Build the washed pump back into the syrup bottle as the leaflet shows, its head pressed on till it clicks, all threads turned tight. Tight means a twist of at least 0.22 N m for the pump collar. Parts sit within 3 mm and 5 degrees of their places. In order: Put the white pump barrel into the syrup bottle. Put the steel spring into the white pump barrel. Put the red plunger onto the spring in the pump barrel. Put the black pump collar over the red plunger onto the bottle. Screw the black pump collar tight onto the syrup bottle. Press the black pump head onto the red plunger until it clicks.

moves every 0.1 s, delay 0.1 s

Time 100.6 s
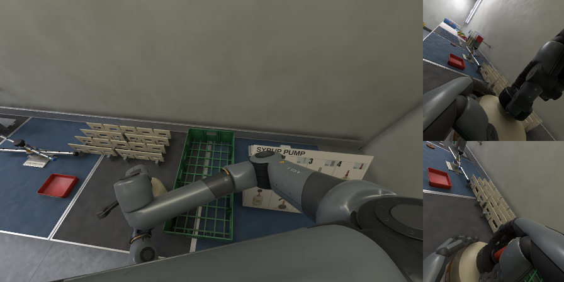C553 R437638300499600500440499580052t516512624i527581625m506580625r487542557e540600299 L437652298521527594597502477096t518520618i528401625m506396625r483398622e437603172 E490553

R501500500500443500500t500497500 Li501508501r499503500
R500500500500444500500r500499502e517456530 Li501509501r499503501
R500500501500448500500t501500500r500499505 Li501508501r499504501
R501500502500453500500t500501500r500499505 Li501508502r499504501
R501500502500456500500t500501500r500499506 Li501508502r499503501
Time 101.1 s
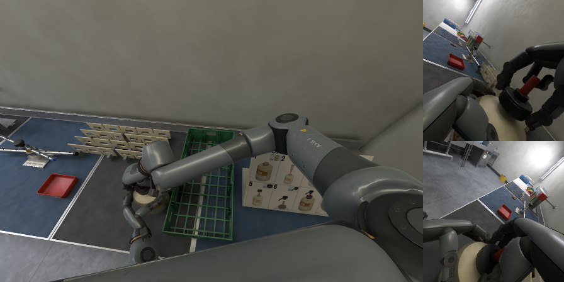C553 R438639300499600501400499493057t517509624i527583625m506583625r487541560e551580315 L437652298521527594597502477096t518520618i528401625m506396625r483398622e437603172 E490553

R500499502500458500500r500499505e478467509 Li501508502r499503501
R499499501500459500500 Li501508501r499503500
R500500500500456499500r500500502 Li501508501r499502500
R500499499500452499500 Li501508501r499503500
R500499499500447499500 Li501508502r499504501
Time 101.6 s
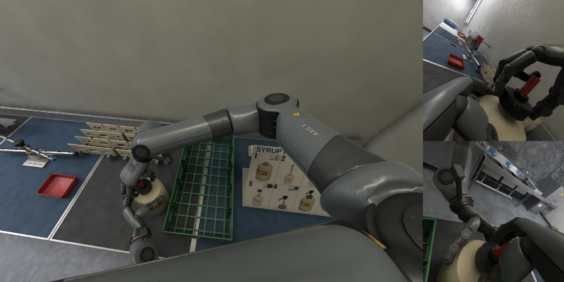C553 R438638301498600502436500423057t517510624i527583625m506583625r487540566e539567318 L437652298521527594597502477096t518520618i528401625m506396625r482398622e437603172 E490553

R500500499500444499500 Li501508502r499504501
R500500498500458499500 Li501508502r499504501
R500500498500480499500 Li501508501r499503501
Li501508501r499503501
Li501508501r499503501
